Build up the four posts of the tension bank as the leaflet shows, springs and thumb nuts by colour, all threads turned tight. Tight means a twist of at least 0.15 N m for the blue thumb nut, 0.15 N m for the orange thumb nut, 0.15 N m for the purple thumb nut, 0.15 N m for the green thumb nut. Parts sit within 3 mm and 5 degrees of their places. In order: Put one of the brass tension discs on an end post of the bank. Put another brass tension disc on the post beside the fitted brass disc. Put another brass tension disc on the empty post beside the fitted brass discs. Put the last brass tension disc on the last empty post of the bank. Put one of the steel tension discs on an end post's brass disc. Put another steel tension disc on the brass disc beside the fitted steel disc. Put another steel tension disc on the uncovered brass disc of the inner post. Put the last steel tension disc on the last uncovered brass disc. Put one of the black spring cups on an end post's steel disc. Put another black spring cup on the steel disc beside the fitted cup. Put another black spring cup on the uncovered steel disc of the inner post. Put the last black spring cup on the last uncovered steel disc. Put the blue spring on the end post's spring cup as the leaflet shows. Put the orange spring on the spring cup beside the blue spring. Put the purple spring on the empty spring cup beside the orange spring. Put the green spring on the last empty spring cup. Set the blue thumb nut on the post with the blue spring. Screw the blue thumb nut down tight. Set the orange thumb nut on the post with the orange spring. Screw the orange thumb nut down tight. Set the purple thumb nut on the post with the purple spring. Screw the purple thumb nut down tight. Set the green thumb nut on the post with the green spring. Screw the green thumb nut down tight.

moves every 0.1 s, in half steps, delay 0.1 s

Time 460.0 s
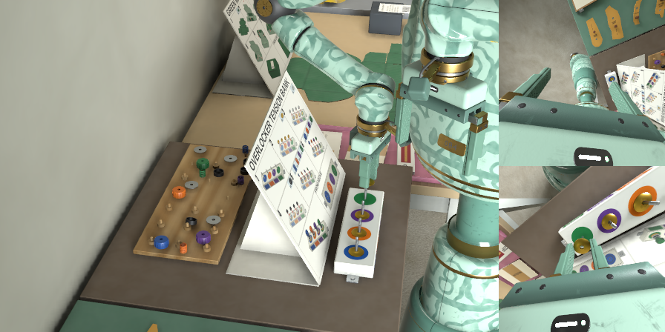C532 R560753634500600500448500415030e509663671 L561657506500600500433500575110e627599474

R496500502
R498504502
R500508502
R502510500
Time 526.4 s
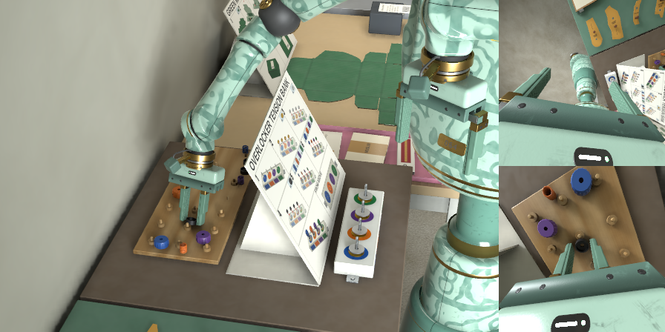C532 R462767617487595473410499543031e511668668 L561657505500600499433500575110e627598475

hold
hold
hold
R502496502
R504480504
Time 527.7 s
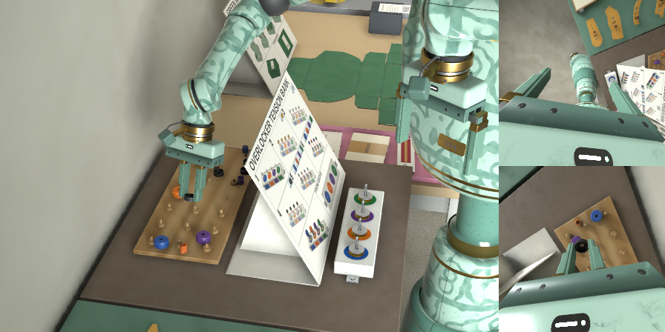C532 R464740601488596477413501550024e506658670 L561657505500600499433500575110e627598475

R516416401504514494500
R522420399504514494500
R530422398504514494500
R544428400504516494500
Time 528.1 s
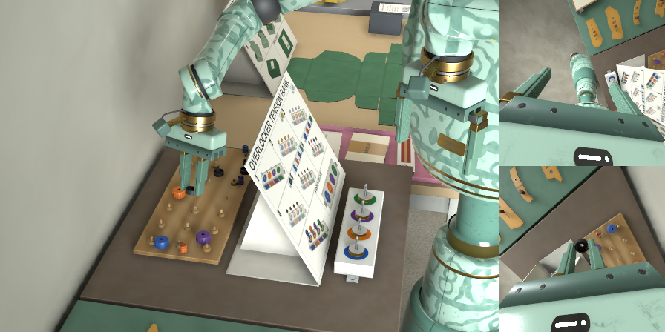C532 R467723580490598481418503558024e500658657 L561657505500600499433500575110e627598475

R562438406506516494500
R585456419506516494500
R604472436506516494500
R618494463504518494500
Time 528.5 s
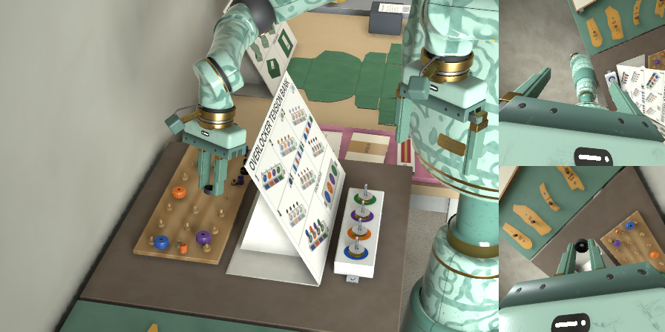C532 R480710561492599486425504567024e497657640 L561657505500600499433500575110e627598475

R625514488504518494500
R623532514504516492500
R616546533506516492500
R605560550506516494500
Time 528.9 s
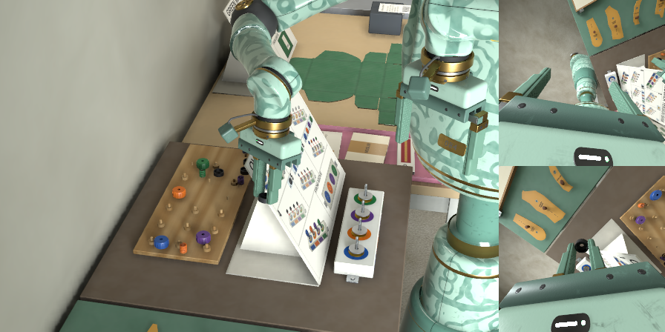C532 R505712557494599490434504575024e498659634 L561657505500600500433500575110e627598475

R597570558506514494500
R590576562504514494500
R586578563504514494500
R584580563504512496500
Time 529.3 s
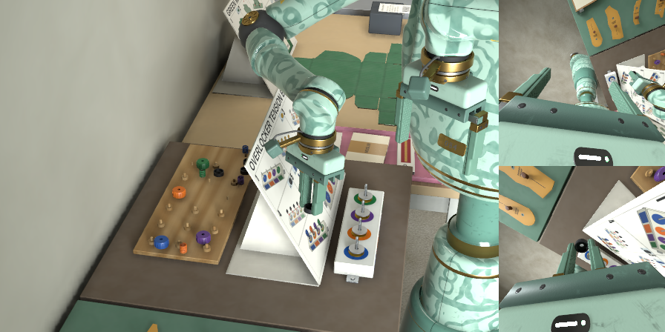C532 R525726568497600495443503582024e502667638 L561657505500600500433500575110e627598475

R580580561504512496500
R575578557504510498500
R565572550504508498500
R548558535
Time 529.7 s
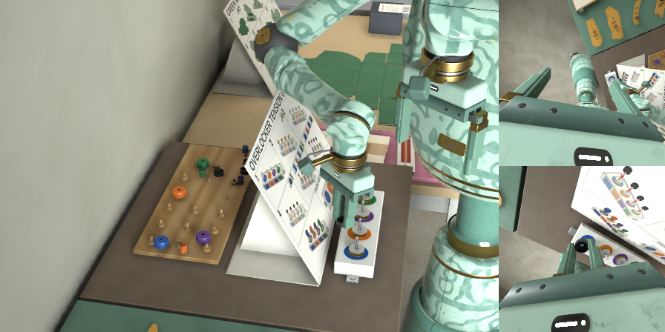C532 R542743580499600499450501587024e510677645 L561657505500600500433500575110e627598475

R527542520500502498500
R511522509
hold
hold
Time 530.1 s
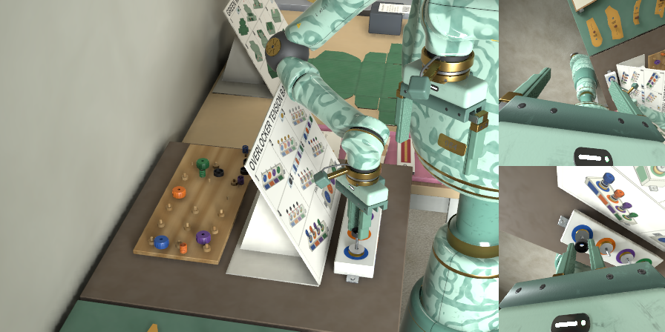C532 R549752585500600500452501588024e515681647 L561657505500600500433500575110e627598475

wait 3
R500500500
R502504502
R502506502
R502508502
